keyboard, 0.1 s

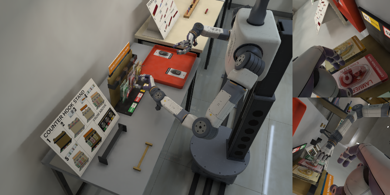R 193 965 1361, -94 17 -30, 31 0 -95, 50, tips 15 14 124, 24 79 125, 6 79 125, -10 40 66, -21 39 60. L -57 1039 1134, -91 7 41, -42 -3 -91, 52, tips 15 -13 124, 24 -80 126, 6 -80 125, -10 -41 66, -22 -39 59. Base. Camera 1182, 0 72 69, 100 0 0

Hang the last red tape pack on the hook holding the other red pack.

L> d14 r2 s11
